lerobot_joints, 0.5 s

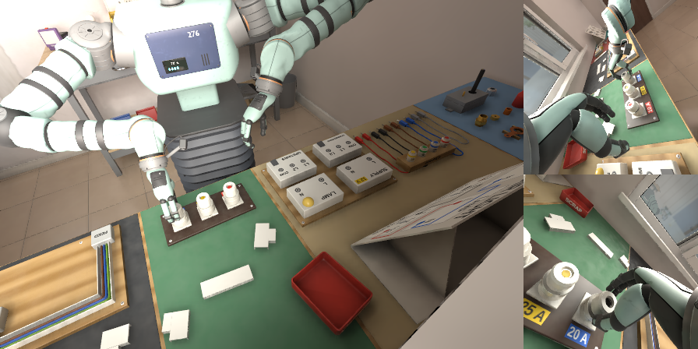R joints 67 53 -78 123 59 -95 120, 450 -125 64, 1 0 -100, 100 -1 1, 42, tips 12 12 104, 18 67 105, 4 67 105. L joints 98 77 -97 137 75 -43 54, 382 123 174, 1 0 -100, -61 79 -1, 43, tips 12 -12 104, 18 -68 105, 4 -68 105. Torso joints 266. Base. Camera 946 19 584, -71 13 -69, 27 96 -9
{"right_j1.pos": 66.8, "right_j2.pos": 53.2, "right_j3.pos": -78.4, "right_j4.pos": 122.6, "right_j5.pos": 59.5, "right_j6.pos": -94.8, "right_j7.pos": 120.5, "right_grip.pos": 52, "right_thumb_x.pos": 12.5, "right_thumb_y.pos": 12.0, "right_thumb_z.pos": 104.4, "right_index_x.pos": 17.7, "right_index_y.pos": 66.7, "right_index_z.pos": 105.3, "right_middle_x.pos": 3.8, "right_middle_y.pos": 66.8, "right_middle_z.pos": 105.1, "left_j1.pos": 97.8, "left_j2.pos": 76.9, "left_j3.pos": -97.5, "left_j4.pos": 137.1, "left_j5.pos": 74.7, "left_j6.pos": -43.2, "left_j7.pos": 54.1, "left_grip.pos": 54, "left_thumb_x.pos": 12.3, "left_thumb_y.pos": -11.6, "left_thumb_z.pos": 104.1, "left_index_x.pos": 17.6, "left_index_y.pos": -67.5, "left_index_z.pos": 105.1, "left_middle_x.pos": 3.5, "left_middle_y.pos": -67.6, "left_middle_z.pos": 104.8, "t1.pos": 265.7, "forward.pos": 0.0, "left.pos": 0.0, "turn_left.pos": 0.0}

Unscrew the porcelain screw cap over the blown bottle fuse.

{"right_j1.pos": 66.8, "right_j2.pos": 53.7, "right_j3.pos": -78.4, "right_j4.pos": 122.7, "right_j5.pos": 58.9, "right_j6.pos": -93.1, "right_j7.pos": 118.3, "right_grip.pos": 37, "right_thumb_x.pos": 12.5, "right_thumb_y.pos": 18.4, "right_thumb_z.pos": 104.4, "right_index_x.pos": 17.7, "right_index_y.pos": 59.6, "right_index_z.pos": 105.4, "right_middle_x.pos": 3.8, "right_middle_y.pos": 59.7, "right_middle_z.pos": 105.1, "left_j1.pos": 97.8, "left_j2.pos": 76.9, "left_j3.pos": -97.5, "left_j4.pos": 137.1, "left_j5.pos": 74.7, "left_j6.pos": -43.2, "left_j7.pos": 54.1, "left_grip.pos": 54, "left_thumb_x.pos": 12.4, "left_thumb_y.pos": -11.3, "left_thumb_z.pos": 104.1, "left_index_x.pos": 17.6, "left_index_y.pos": -67.7, "left_index_z.pos": 105.2, "left_middle_x.pos": 3.6, "left_middle_y.pos": -67.7, "left_middle_z.pos": 104.8, "t1.pos": 265.7, "forward.pos": -0.1, "left.pos": -0.1, "turn_left.pos": 0.0}
